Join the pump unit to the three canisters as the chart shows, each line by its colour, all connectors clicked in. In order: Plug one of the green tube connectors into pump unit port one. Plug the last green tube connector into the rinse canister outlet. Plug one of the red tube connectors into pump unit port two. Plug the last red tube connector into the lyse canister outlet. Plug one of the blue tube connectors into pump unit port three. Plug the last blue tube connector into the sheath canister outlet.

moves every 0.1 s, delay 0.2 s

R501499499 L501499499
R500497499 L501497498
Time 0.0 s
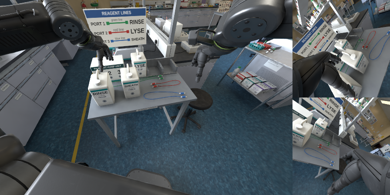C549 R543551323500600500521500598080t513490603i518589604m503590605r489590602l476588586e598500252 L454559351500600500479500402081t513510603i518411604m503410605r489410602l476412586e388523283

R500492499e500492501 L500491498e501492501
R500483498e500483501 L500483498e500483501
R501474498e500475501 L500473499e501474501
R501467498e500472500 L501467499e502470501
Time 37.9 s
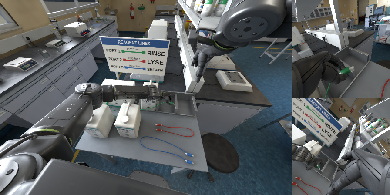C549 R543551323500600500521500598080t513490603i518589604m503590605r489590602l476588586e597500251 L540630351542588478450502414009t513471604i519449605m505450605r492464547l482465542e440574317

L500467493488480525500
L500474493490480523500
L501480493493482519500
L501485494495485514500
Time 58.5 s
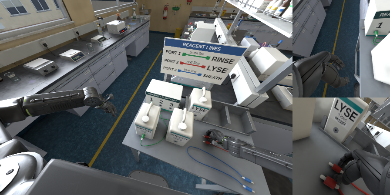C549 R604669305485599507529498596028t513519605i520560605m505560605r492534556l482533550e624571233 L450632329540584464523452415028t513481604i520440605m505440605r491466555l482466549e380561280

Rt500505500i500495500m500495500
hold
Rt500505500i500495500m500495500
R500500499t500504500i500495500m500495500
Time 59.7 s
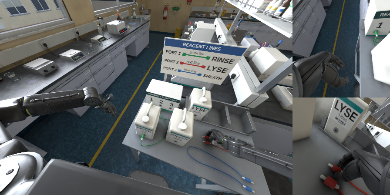C549 R604669305485599507529498596012t513526605i520551605m505550605r492534555l482533550e624571233 L450632329540584464523452415028t513481604i520440605m505440605r491466555l482466549e380561280

Rt502515495i498490497m500493498r500500498l501501498
Rr500500498
Rr500500498l500500498
Rr500500498l500500498
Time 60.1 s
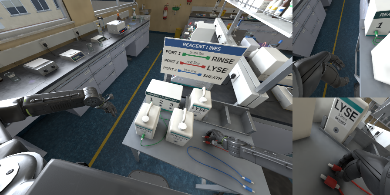C549 R604669305485599507529498596009t512529604i520551606m505550605r492534552l483533547e624572233 L450632329540584464523452415028t513481604i520440605m505440605r491466555l482466549e380561280

hold
Rt503516494m499494497r500500498l500500498
hold
R499493500
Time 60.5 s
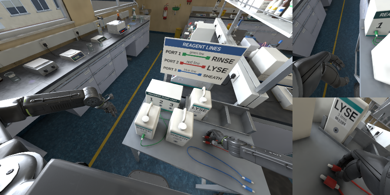C549 R604669305485599507529498596009t512528604i520550606m506549605r492534550l482534545e624571233 L450632329540584464523452415028t513481604i520440605m505440605r491466555l482466549e380561280

R498484501500501501500r500501498l500501499
R496472504499504503500
R493462508498507506500
R487452514496511510500
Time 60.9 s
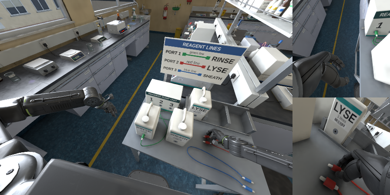C549 R603666306485599507529498596009t512528604i520551606m505549605r492534548l482534544e624570233 L450632329540584463523452415028t513481604i520440605m505440605r491466555l482466549e380561280

R481446520494515513500t503518494i498489496m500493497r499501499l500501499
R476443526492519516500t503520492i498488495m500492496e501476513
R472443530491521517500t504522491i498487495m500491496e499478520
R469446532489521516500r500501500e496480529
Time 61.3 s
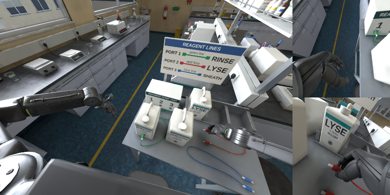C549 R599651311475597505542506591009t513528604i520551606m505549605r492535547l482535543e626564232 L450632329540584464523452415028t513481604i520440605m505440605r491466555l482466549e380561281

R468451532488521515500e493482535
R467458531487519513500e490485539
R468465529488517511500
R470472527489515509500
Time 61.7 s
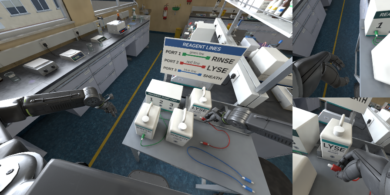C549 R589634321459591502559525576009t513529604i521550606m506549605r491536547l482535543e625557239 L450632329540584463523452415028t513481604i520440605m505440605r491466555l482466549e380561280

R472478524490513507500
R472483523491511506500
R471487522492511505500
R469490522493511505500
